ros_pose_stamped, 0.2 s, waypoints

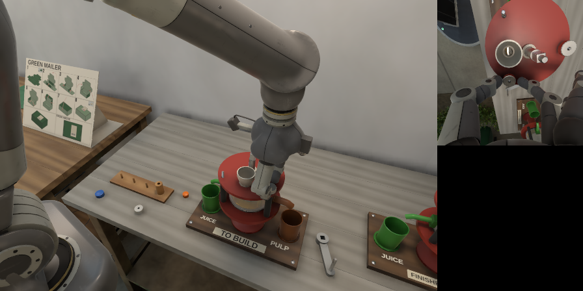R 480 -229 229, 4 1 -100, 99 13 4, 31, tips 0 -28 176, 30 125 157, 0 26 178, -30 125 157. Base. Camera 96 -404 658, 60 51 -61, 63 -78 -3
pose: {position: {x: 0.4802, y: -0.2289, z: 0.2287}, orientation: {x: 0.660, y: 0.751, z: 0.015, w: 0.013}}
gripper: {position: 0.0309}
thumb: {thumb_x: 0.0000, thumb_y: -0.0283, thumb_z: 0.1756}
index: {index_x: 0.0303, index_y: 0.1249, index_z: 0.1566}
middle: {middle_x: 0.0000, middle_y: 0.0259, middle_z: 0.1779}
ring: {ring_x: -0.0303, ring_y: 0.1251, ring_z: 0.1566}
base: {forward: 0.0000, left: 0.0000, turn_left: 0.000}

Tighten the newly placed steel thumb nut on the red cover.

pose: {position: {x: 0.4802, y: -0.2289, z: 0.2286}, orientation: {x: 0.599, y: 0.800, z: 0.016, w: 0.012}}
gripper: {position: 0.0302}
thumb: {thumb_x: 0.0000, thumb_y: -0.0279, thumb_z: 0.1757}
index: {index_x: 0.0303, index_y: 0.1250, index_z: 0.1565}
middle: {middle_x: 0.0000, middle_y: 0.0251, middle_z: 0.1779}
ring: {ring_x: -0.0303, ring_y: 0.1249, ring_z: 0.1567}
